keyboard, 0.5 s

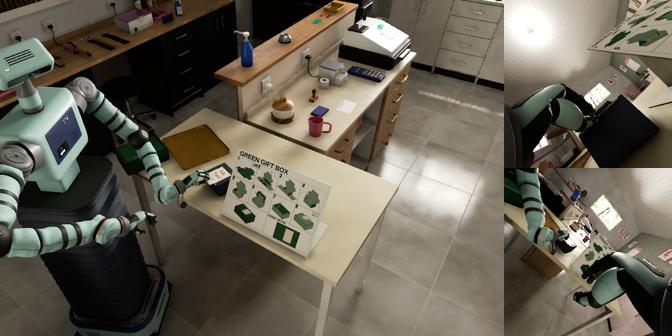R -393 1048 905, 23 94 25, 63 -34 70, 26, tips 12 20 104, 17 58 106, 3 59 105. L -227 1173 1289, 68 53 51, -42 85 -31, 0, tips 13 -34 104, 18 -45 105, 4 -46 106. Base. Camera 2113, -1 65 76, 100 2 0

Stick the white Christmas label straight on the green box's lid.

R> x1 L> d1 r16 w1
